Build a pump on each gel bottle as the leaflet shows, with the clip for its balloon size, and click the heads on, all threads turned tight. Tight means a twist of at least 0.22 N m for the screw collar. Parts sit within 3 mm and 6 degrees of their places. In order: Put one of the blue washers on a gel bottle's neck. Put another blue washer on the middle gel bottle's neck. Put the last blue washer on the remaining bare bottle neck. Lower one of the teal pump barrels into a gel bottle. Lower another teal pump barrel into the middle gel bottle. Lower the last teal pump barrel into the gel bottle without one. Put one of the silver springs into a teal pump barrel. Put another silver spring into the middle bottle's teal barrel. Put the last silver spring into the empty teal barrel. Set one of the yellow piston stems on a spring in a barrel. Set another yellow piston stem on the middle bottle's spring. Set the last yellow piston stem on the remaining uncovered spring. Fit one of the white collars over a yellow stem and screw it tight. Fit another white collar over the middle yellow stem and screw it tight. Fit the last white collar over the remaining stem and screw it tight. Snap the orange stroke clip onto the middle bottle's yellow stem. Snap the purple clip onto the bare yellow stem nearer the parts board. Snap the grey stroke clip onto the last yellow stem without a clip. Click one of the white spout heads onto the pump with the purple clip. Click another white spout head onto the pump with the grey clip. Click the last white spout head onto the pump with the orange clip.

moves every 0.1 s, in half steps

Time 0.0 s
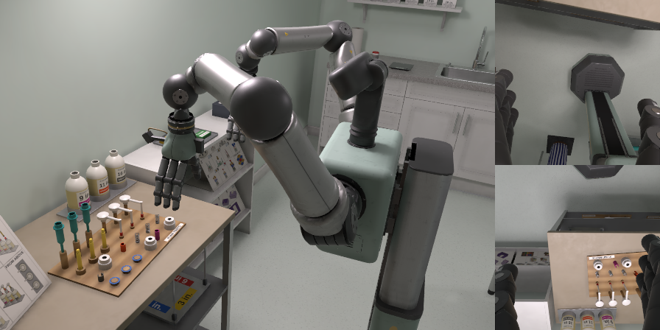C526 R503631586501600500463500407126t500425645i523574647m500574647r477574647e574559612 L466628483500600500537500593126t500576645i523426647m500426647r477426647e507556418

R503498499 L503498499
B500499502
B500497508
B500494515
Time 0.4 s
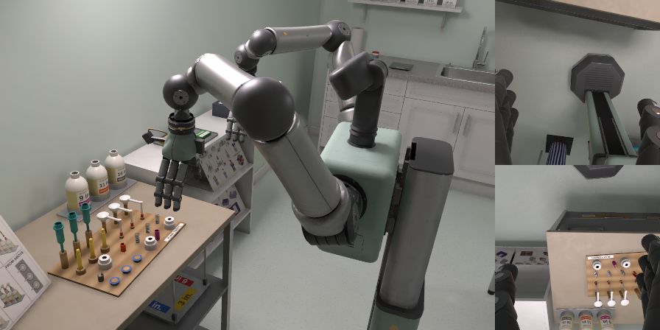C526 R502631585501600500464500407126t500425645i523574647m500574647r477574647e573559612 L466628482500600500536500593126t500576645i523426647m500426647r477426647e508556418

B501492523
B501489531
B501486538
B501483545
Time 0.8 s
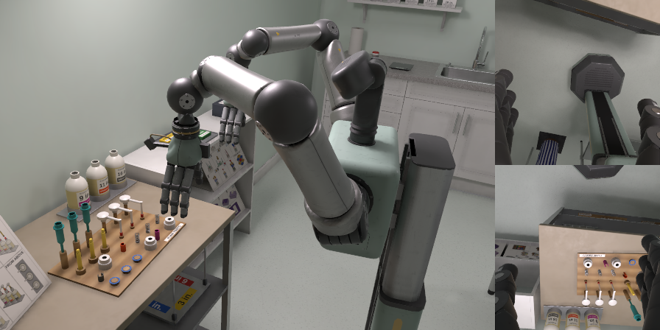C526 R495631581501600500474500404126t500425645i523574647m500574647r477574647e564559615 L470628475500600500526499597126t500576645i523426647m500426647r477426647e517556416

B501481551
B502479556
B502478561
B502476566
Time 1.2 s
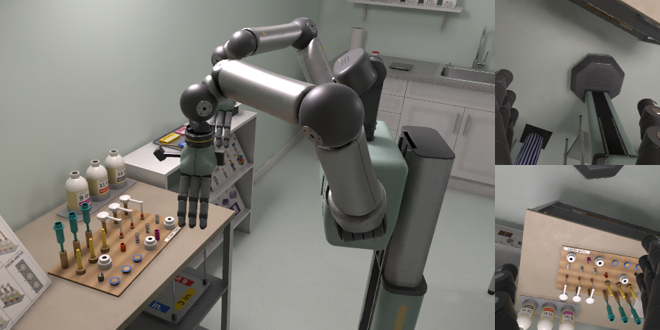C526 R484631573501600500491500400126t500425645i523574647m500574647r477574647e547559618 L479628464500600500509500600126t500576645i523426647m500426647r477426647e534556414

B503474572
B503472576
B503472577
B503471578
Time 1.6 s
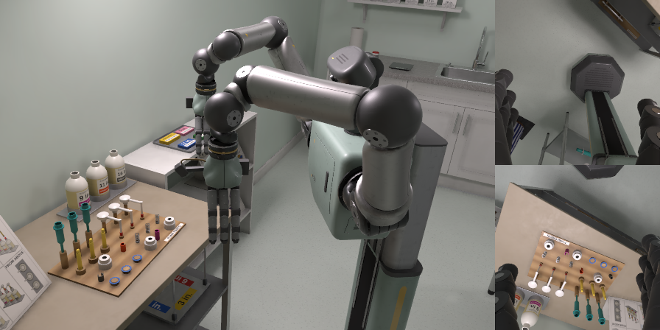C526 R472631559501600500514500401126t500425645i523574647m500574647r477574647e523559618 L492628452500600500485500599126t500576645i523426647m500426647r477426647e557556416

B503470581
B503470583
B504470584
B504470582
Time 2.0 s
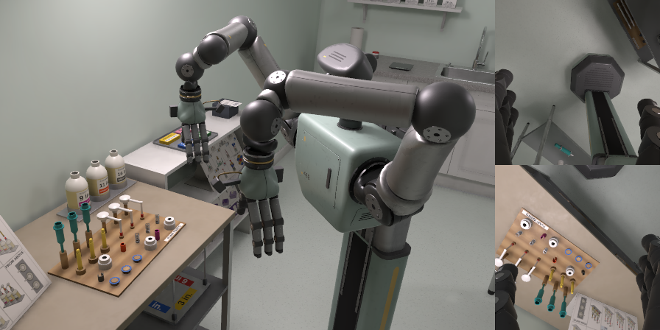C526 R463631542501600501539500408126t500425645i523574647m500574647r477574647e498559611 L510628443500600500461499592126t500576645i523426647m500426647r477426647e581556424

B503471579
B503472577
B503473575
B503473573
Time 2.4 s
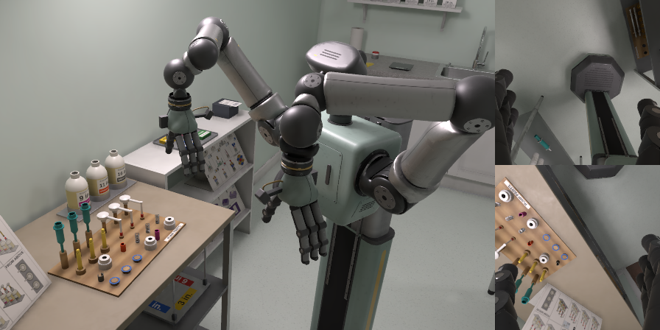C526 R459631524501600501559500420126t500425645i523574647m500574647r477574647e476559599 L527628438500600500440499580126t500576645i523426647m500426647r477426647e602556437

B502475567
B502477563
B502479558
B502481552
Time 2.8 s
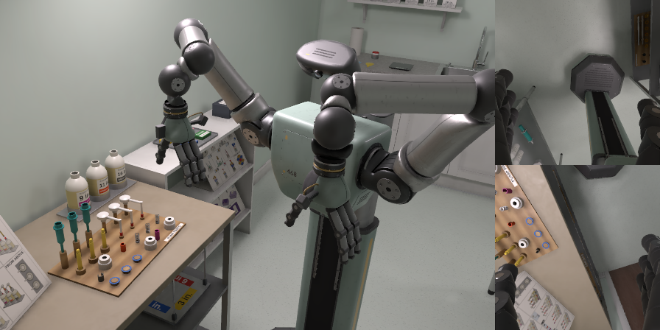C526 R459631509501600501573500432126t500425645i523574647m500574647r477574647e461559586 L542628438500600500426500568126t500576645i523426647m500426647r477426647e616556452

B501483545
B501486538
B501489531
B501491525
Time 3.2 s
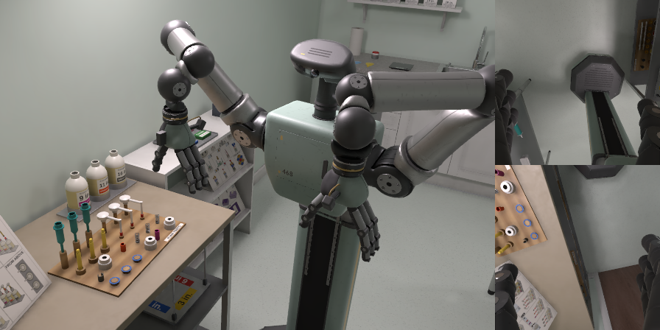C526 R460631501501600501581500441126t500425645i523574647m500574647r477574647e453559576 L550628439500600500419500559126t500576645i523426647m500426647r477426647e623556462

B500494517
B500497509
hold
hold
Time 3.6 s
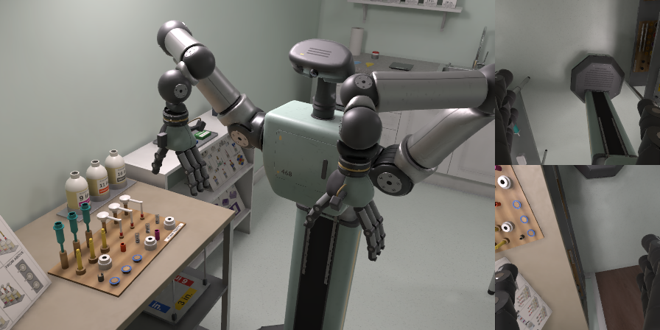C526 R460631499500600501582500443126t500425645i523574647m500574647r477574647e451559573 L552628439500600500418500557126t500576645i523426647m500426647r477426647e625556465

hold
R490502506497502498500t500503500i500497500m500497500r500497500
R477506512493508496500t500506500i500494500m500494500r500494500e487510527
R466516519495518497500t500509500i500491500m500491500r500491500e494504534
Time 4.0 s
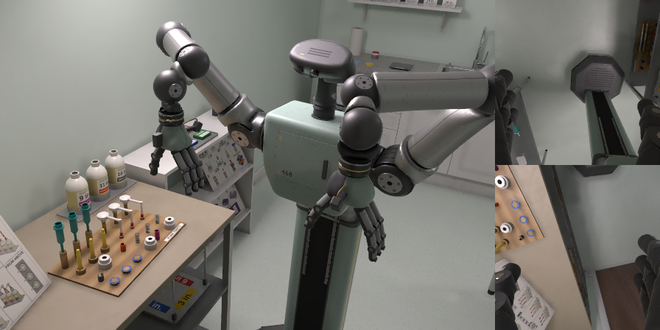C526 R457633500502600498579497439122t500429645i523569647m500569647r477569647e449560576 L552628439500600500418499557126t500576645i523426647m500426647r477426647e625556465

R458526520497528498500t500510500i500490500m500490500r500490500e498500527
R463532515498534499500t500510500i500490500m500490500r500490500e490510517
R469538514500536500500t500508499i500490499m500490499r500490499
R472540512500534500500t500506499i500489499m500489499r500489499
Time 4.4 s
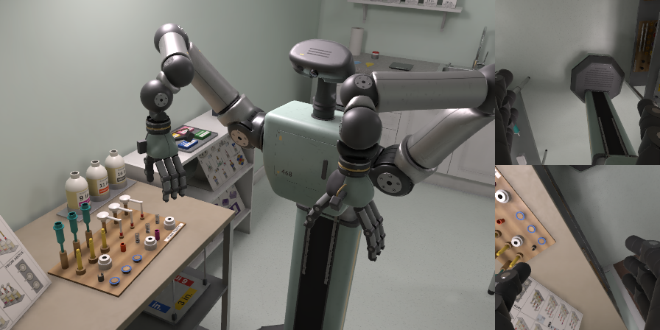C526 R449641503502600497561496421098t500440645i523556647m500556647r477556647e447563581 L552628439500600500418500557126t500576645i523426647m500426647r477426647e625556465

R475540511500534500500t500506500i500489500m500489500r500489500
R480540511500536500500t500507500i500489500m500489500r500489500
R482538510499536502500t500508499i500489500m500489500r500489500
R481538509499534502500t500509500i500489500m500489500r500489500
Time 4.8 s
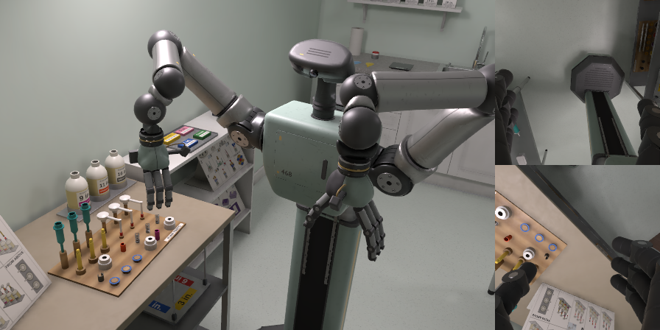C526 R444650505501600497538497407077t500447645i523542646m500542646r477542646e442568582 L552628440500600500418500557126t500576645i523426647m500426647r477426647e625556465

R481540509500534500500t500509500i500489500m500489500r500489500
R482540508500534500500t500510500i500489500m500489500r500489500
R483540509500534500500t500510500i500495500m500495500r500495500
R483542509498536499500t500510500i500495500m500495500r500495500
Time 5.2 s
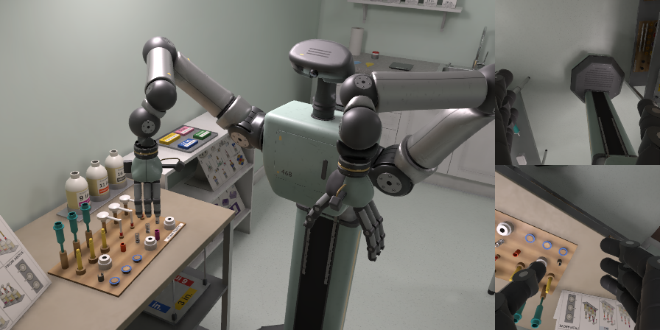C526 R439659506501600497512497401057t500458645i523532647m500532647r477532647e438572583 L552628439500600500418500557126t500576645i523426647m500426647r477426647e625556465

R482542510497536501500t500510500
R481544509499536502500t500503500i500499500m500499500r500499500
R481544509500534500500t500508498i500495499m500495499r500495499
R481548509500534500500t500502500i500499500m500499500r500499500e479532497
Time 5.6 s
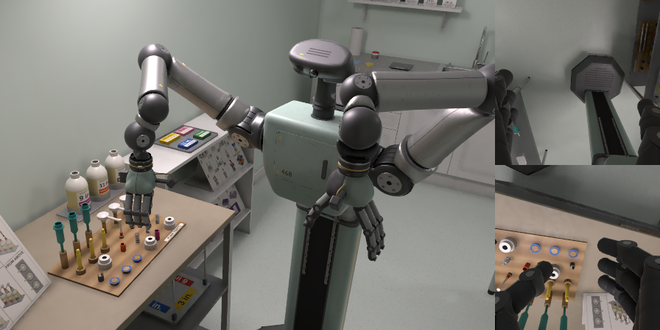C526 R435669508500600497485497401045t500465645i523528646m500528646r477528646e434578584 L552628440500600500418500557126t500576645i523426647m500426647r477426647e625556465

R480550511500532500500t500504500
R483540509500522500500t500507499i500497500m500497500r500497500
R489526507500512500500t500515497i500493499m500493499r500493499
R498512503t500501500i500501500m500501500r500501500
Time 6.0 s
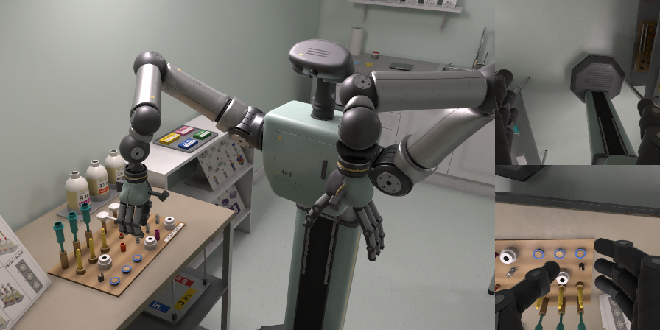C526 R431677510499600497471497404036t500472644i523526646m500526646r477526646e431583584 L552628439500600500418500557126t500576645i523426647m500426647r477426647e625556465

hold
hold
R502498501
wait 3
R503496502
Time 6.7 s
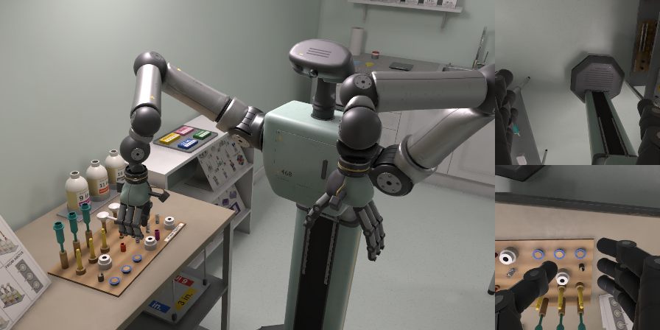C526 R431678510499600497471497404042t500469645i523529646m500529646r477529646e431584584 L552628439500600500418500557126t500576645i523426647m500426647r477426647e625556465

hold
hold
hold
R496510502499498502500
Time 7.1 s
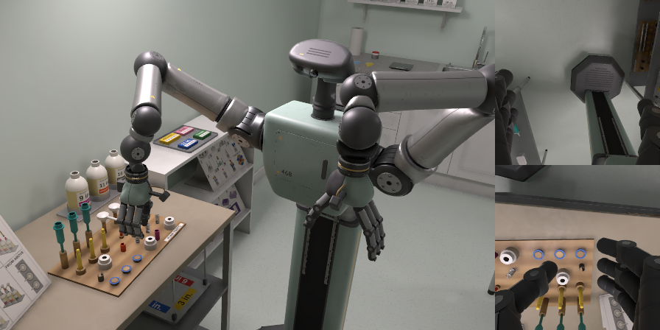C526 R431677510499600497471497404042t500469645i523529646m500529646r477529646e431583584 L552628440500600500418500557126t500576645i523426647m500426647r477426647e625556465

R489524503497496501500
R475546506500488500500
R464566509500480500500
R458580508499472502500
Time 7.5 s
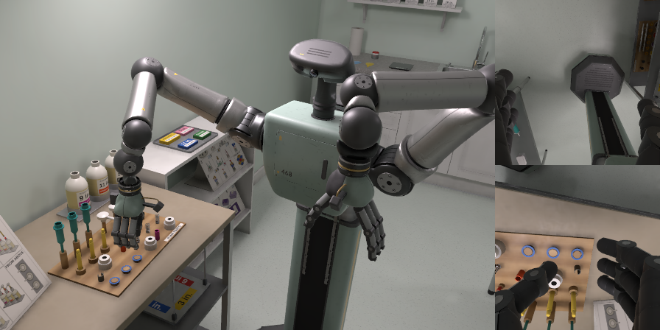C526 R425690511499600496482496402042t500469645i523529646m500529646r477529646e428588583 L552628439500600500418500557126t500576645i523426647m500426647r477426647e625556465

R455588509499468502500
R454590510499466502500
R454592510499466502500
R460582509500470500500
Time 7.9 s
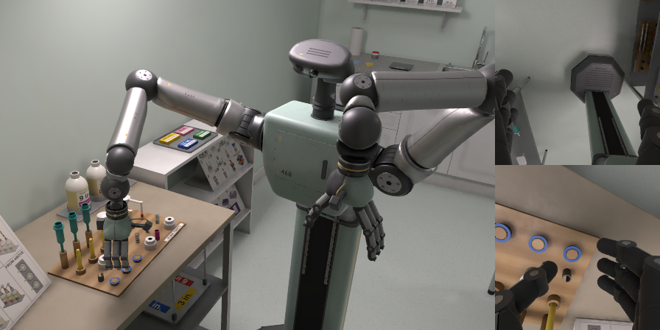C526 R415710513500600497508497400042t500469645i523529646m500529646r477529646e425596579 L552628440500600500418500557126t500576645i523426647m500426647r477426647e625556465

R464574509500476500500
R475552506499486502500e489532487
R485530505499494502500
R495512504
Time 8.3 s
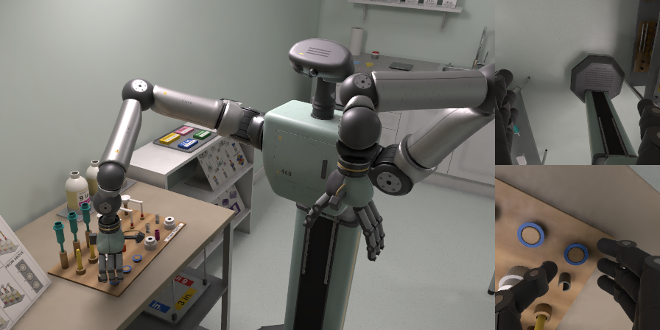C526 R409721514501600497518497402042t500469645i523529646m500529646r477529646e423602576 L552628440500600500418500557126t500576645i523426647m500426647r477426647e625556465

hold
R503498499
hold
hold
R502506501
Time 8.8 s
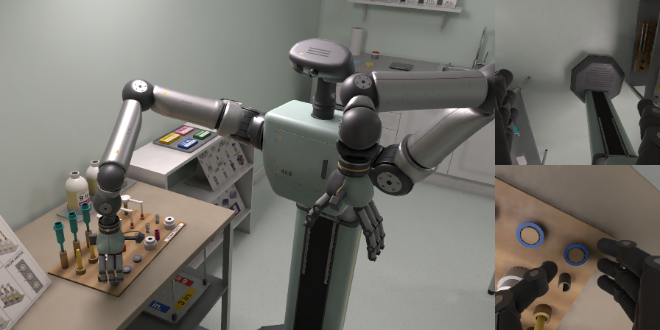C526 R409721514501600496517496402042t500469645i523529646m500529646r477529646e423603575 L552628440500600500418500557126t500576645i523426647m500426647r477426647e625556465

R503516502e501500487
R503520502e502498480
R504520500t500501500i500499500m500499500r500499500e501500482
R503518502t500504500i500495500m500495500r500495500e499506486
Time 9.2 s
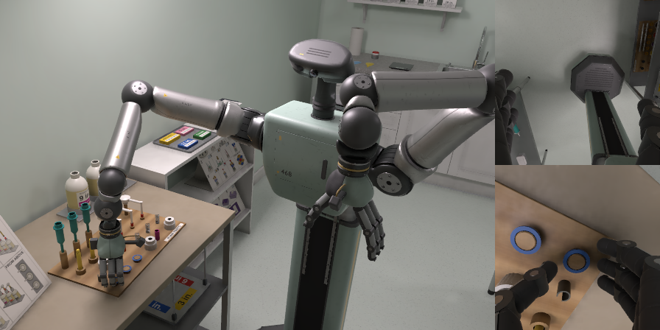C526 R410725514501600496517496402042t500469645i523529646m500529646r477529646e423603572 L552628440500600500418500557126t500576645i523426647m500426647r477426647e625556465

R502516501t500508500i500492500m500492500r500492500e499508490
R502508501t500504500i500498500m500498500r500498500e500504493
Rt500504500i500499500m500499500r500499500
Rt500500501i500499500m500499500r500499500
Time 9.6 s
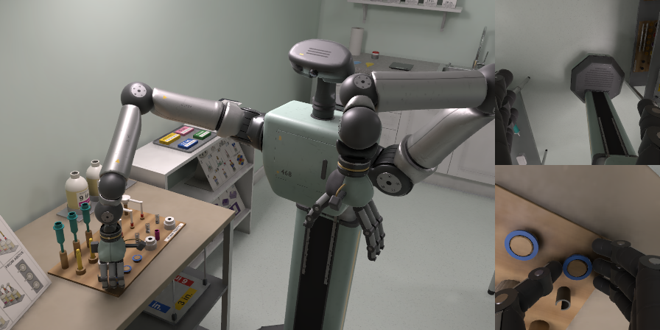C526 R410728514501600496517496402032t500475645i523524646m500524646r477524646e423604571 L552628440500600500418500557126t500576645i523426647m500426647r477426647e625556465

Rt500503500i500496500m500496500r500496500
Rt500504500i500496500m500496500r500496500
Rt500502500i500499500m500499500r500499500
R502496501t500503499
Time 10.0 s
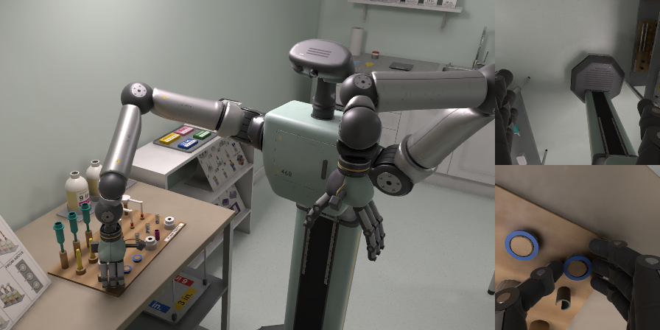C526 R410728514501600496517496402028t500476645i523521646m500523647r477521646e423604571 L552628440500600500418500557126t500576645i523426647m500426647r477426647e625556465

R502486501m500499499
R501470505t500504499i500499500m500497499r500499500
R501452526500502500500
R501444554500504500500t500502500
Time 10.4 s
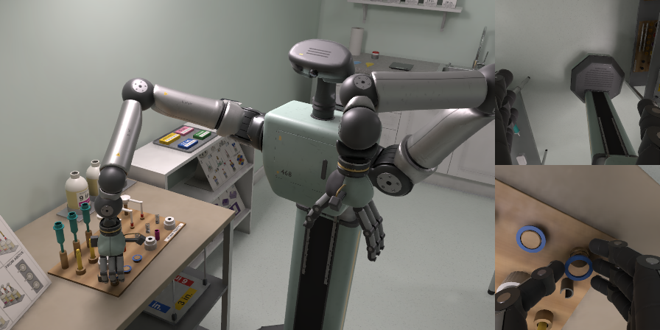C526 R410722517501600496517496401028t500478645i523521646m500523646r477521646e423601576 L552628439500600500418500557126t500576645i523426647m500426647r477426647e625556465

R497442577500508500500m500496500
R492448593500512500500t500503500i500499500r500499500
R488454600500512500500t500504499m500495499
R485458600502512501500i500499500r500499500e520534612
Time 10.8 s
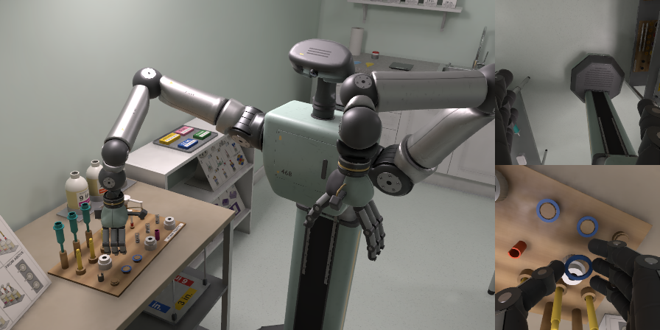C526 R408710535500600495509495401027t500478645i523520646m500523647r477520646e426600601 L552628440500600500418500557126t500576645i523426647m500426647r477426647e625556465

R488470576503510499500t500504499i500499500m500494499r500499500e516544584
R490480552503508499500
R488482544503508499500
R489482542502506501500e512528535
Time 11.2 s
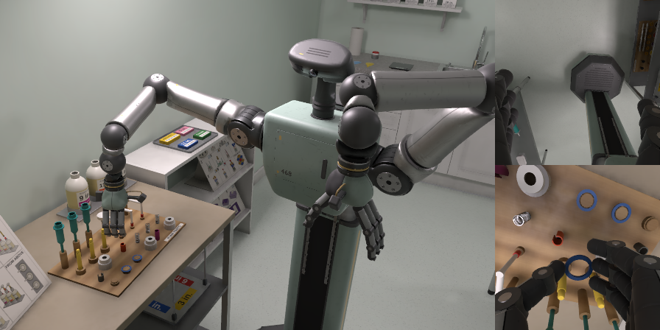C526 R405705549500600496503496400027t500478645i523519646m500523647r477519646e430610617 L552628440500600500418500557126t500576645i523426647m500426647r477426647e625556465

R491482543502506501500e514514531
R488480548502508501500e518480525
R485478554502508501500e522448518
R483478557502508501500e527440518
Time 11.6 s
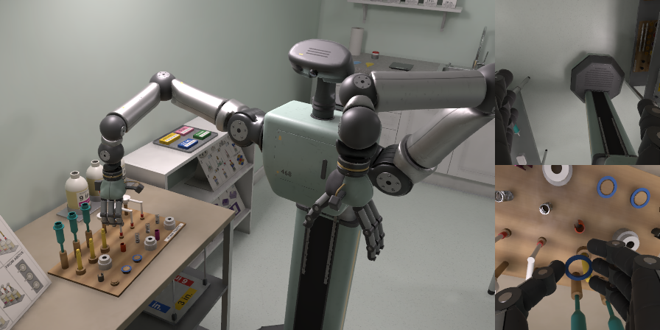C526 R401701558500600496497496400027t500478645i523519646m500523647r477519646e434607623 L552628440500600500418500557126t500576645i523426647m500426647r477426647e625556465

R477476563500510500500
R466470578500514500500
R456466588500514500500
R447466590500514500500
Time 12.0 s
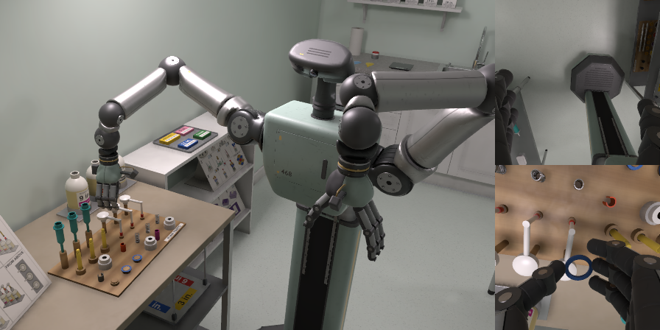C526 R393696575500600496488496401027t500478645i523519646m500523647r477519646e441596628 L552628440500600500418500557126t500576645i523426647m500426647r477426647e625556465

R441466588500516500500
R437466584500516500500
R434468577500514500500
R428470576502514501500
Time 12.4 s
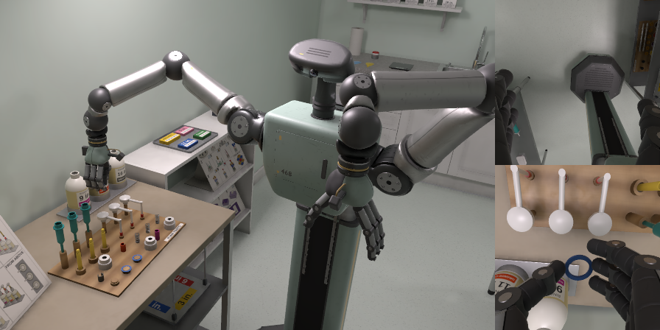C526 R379689593499600496477496403027t500478645i523519646m500523647r477519646e443592628 L552628440500600500418500557126t500576645i523426647m500426647r477426647e625556465

R425472572502514501500
R425474565502514501500
R427478557500512500500
R432484548500510500500
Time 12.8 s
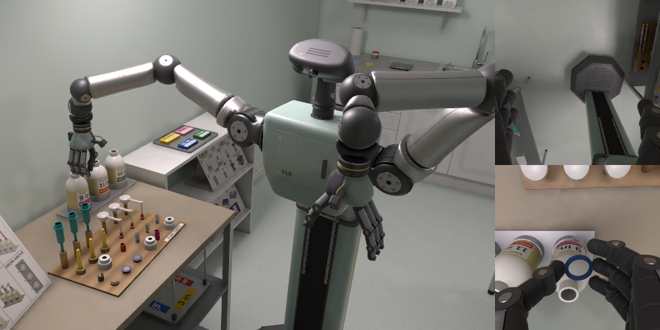C526 R362683607499600496467496406027t500478645i523519646m500523647r477519646e436594619 L552628440500600500418500557126t500576645i523426647m500426647r477426647e625556465

R439486541502508501500e462506427
R453486533i500499500m500493498r500499500e473506440
R470488524501502503500e479512457
R485492514
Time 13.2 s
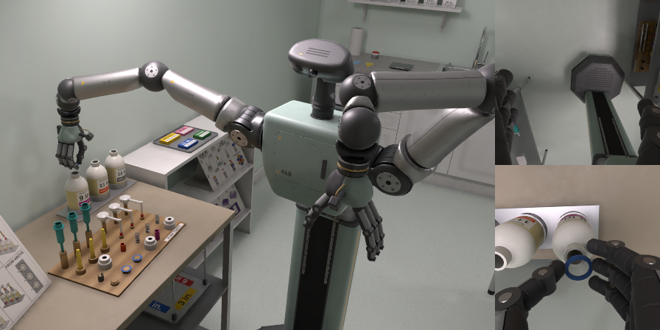C526 R351681614499600496464496407027t500478645i523519646m500523647r477519646e429596606 L552628439500600500418500557126t500576645i523426647m500426647r477426647e625556465

R496496507
hold
hold
hold
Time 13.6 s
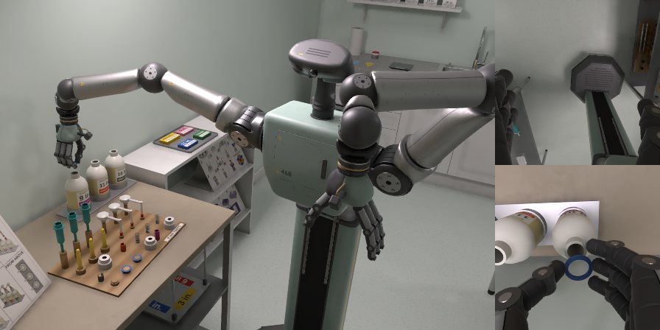C526 R350681615499600496463496407027t500478645i523518646m500523647r477518646e429597605 L552628440500600500418500557126t500576645i523426647m500426647r477426647e625556465

hold
hold
R505496503
hold
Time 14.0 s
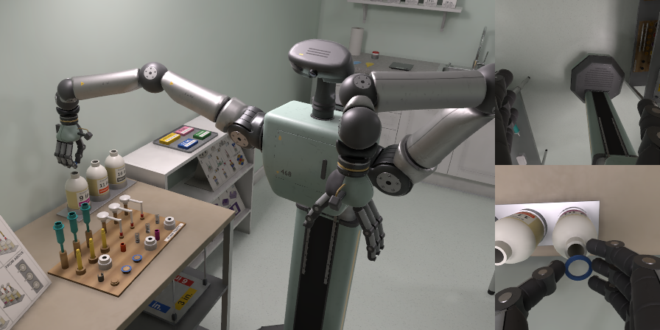C526 R350681615498600496463496407027t500478645i523518646m500523647r477518646e429597606 L552628440500600500418500557126t500576645i523426647m500426647r477426647e625556465

R504498500
hold
hold
R503504502496500502500
R505514503491500504500
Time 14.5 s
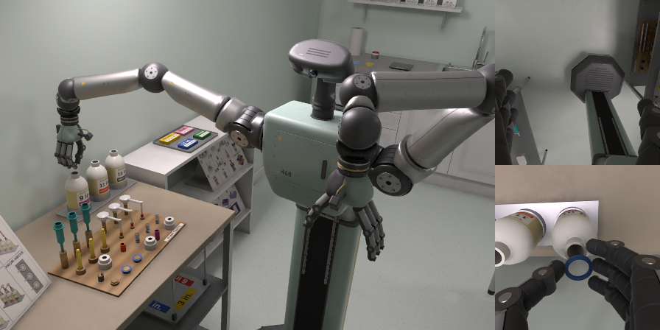C526 R350682615497600494463494407027t500478645i523518646m500523647r477518646e429597607 L552628439500600500418500557126t500576645i523426647m500426647r477426647e625556465

R508522502
R506526501
R505524499
R503520499
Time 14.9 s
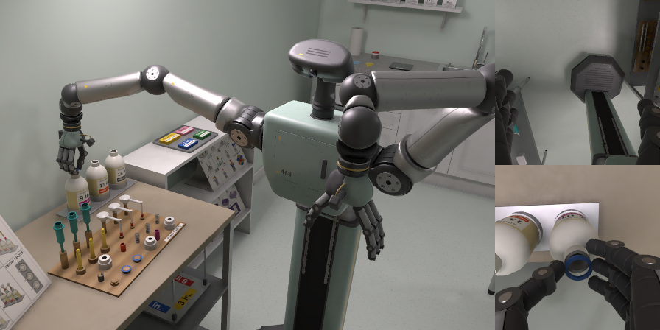C526 R350688615497600492464492407027t500478645i523518646m500523647r477518646e430600610 L552628440500600500418500557126t500576645i523426647m500426647r477426647e625556465

R503516499
R503512502
R503504502
hold
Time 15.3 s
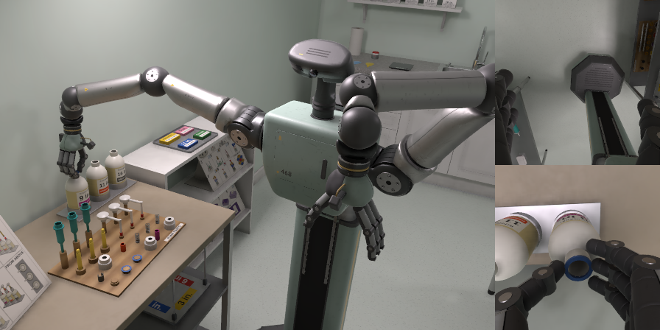C526 R350690616497600492463492407026t500478645i523518646m500522647r477518646e429602611 L552628440500600500418500557126t500576645i523426647m500426647r477426647e625556465

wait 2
Rt500502500m500497499
Rt500501500m500500501
Rt500499500i500501500m500501500r500501500
hold
Rt500498500i500502500m500501499r500502500
Ri500502500m500501500r500502500
Rt500494500i500506500m500505500r500506500
Rt500492500i500509500m500507500r500509500
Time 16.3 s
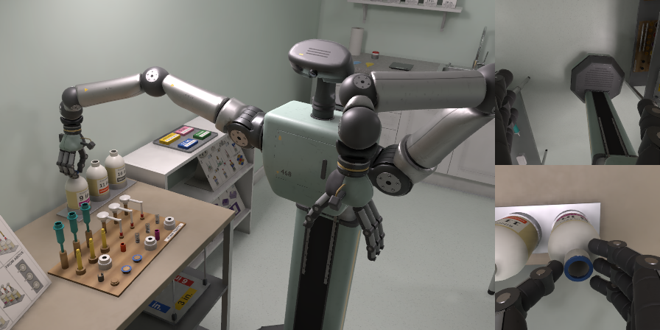C526 R350690616497600492463492407032t500475645i523521646m500525647r477521646e429602611 L552628440500600500418500557126t500576645i523426647m500426647r477426647e625556465

Rt500494499i500508500m500505499r500508500
hold
Rt500499500
Rt500499500
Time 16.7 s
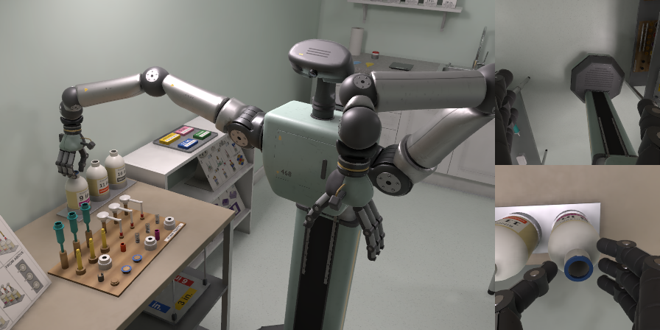C526 R350690616497600492463492407043t500469645i523529646m500530646r477529646e429602611 L552628440500600500418500557126t500576645i523426647m500426647r477426647e625556465

R504492500503500499500i500501500r500501500
R504480500508500498500m500499500
R509472493508500498500
R519470488
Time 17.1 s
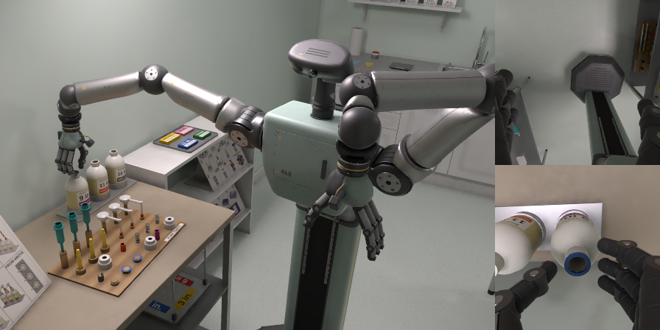C526 R351686615498600497463496407043t500469645i523529646m500530646r477529646e429599608 L552628439500600500418500557126t500576645i523426647m500426647r477426647e625556465

R536474477500494500500
R552486466500486500500e531464539
R565496457500480500500
R575504444500476500500
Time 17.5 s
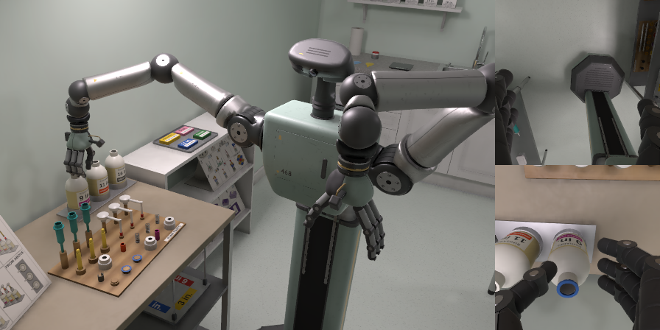C526 R362685606498600497474496403043t500469645i523529646m500529646r477529646e436592617 L552628440500600500418500557126t500576645i523426647m500426647r477426647e625556465

R577512436500472500500
R578518430501468498500
R575524428501468498500
R573528427500466500500
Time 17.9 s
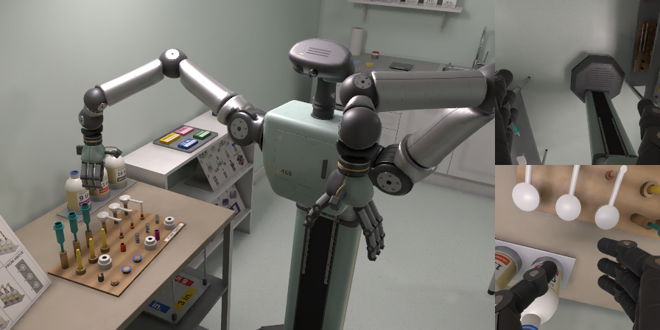C526 R379690591499600497498497400043t500469645i523529646m500529646r477529646e442589624 L552628440500600500418500557126t500576645i523426647m500426647r477426647e625556465

R570530428498466499500e502498501
R566530427498466499500
R560532426500466500500
R559536423500464500500
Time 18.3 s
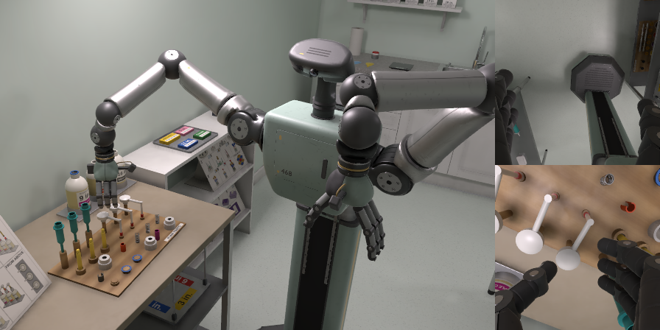C526 R392697574500600497524497403043t500469645i523529646m500529646r477529646e441590624 L552628440500600500418500557126t500576645i523426647m500426647r477426647e625556465

R556538420498464499500
R552536419498466499500e468530472
R552538419500466500500e464526458
R547538421500468500500e464526451
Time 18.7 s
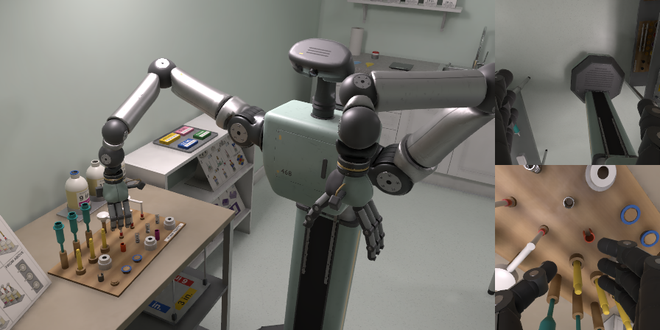C526 R404706557502600498549497413043t500469645i523529646m500529646r477529646e434596617 L552628440500600500418500557126t500576645i523426647m500426647r477426647e625556465

R540536424497472501500e467520441
R537536422497472501500
R535534421500472500500
R532534421500476500500
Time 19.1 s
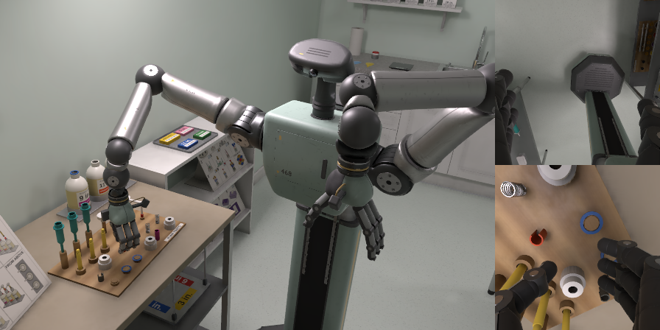C526 R411715539502600498566497425043t500469645i523529646m500529646r477529646e427598601 L552628440500600500418500557126t500576645i523426647m500426647r477426647e625556465

R527534426497480501500
R522528443497486501500
R515516467
R508506486498500499500
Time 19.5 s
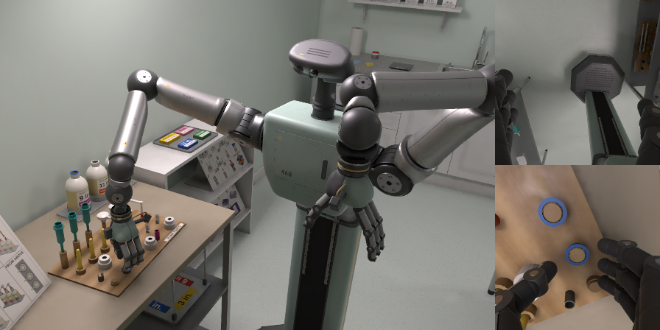C526 R415720528502600498572497431043t500469645i523529646m500529646r477529646e424597586 L552628439500600500418500557126t500576645i523426647m500426647r477426647e625556465

R504500498
hold
hold
hold
